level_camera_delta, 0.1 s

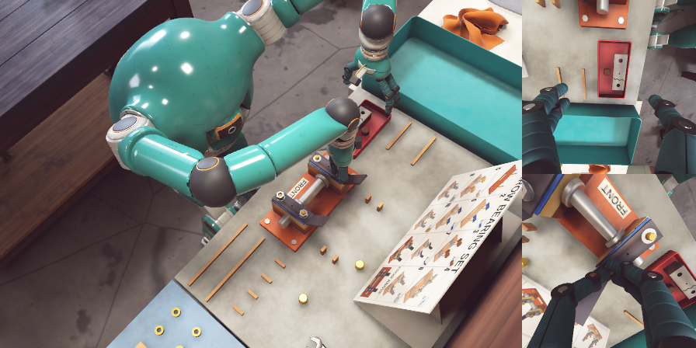R 74 1106 629, 0 100 1, -11 -1 99, 0, tips 0 -7 143, 12 4 144, -12 11 146. L 157 1034 806, 0 100 1, -74 -1 67, 115, tips 0 66 145, 12 -65 146, -12 -65 147. Base. Camera 1209, -9 86 49, 99 11 0

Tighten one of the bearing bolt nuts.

R502503501500500500511t500489503i500513503m500506501 L501500500500500500501t500500500i500500500m500500500 B500500500
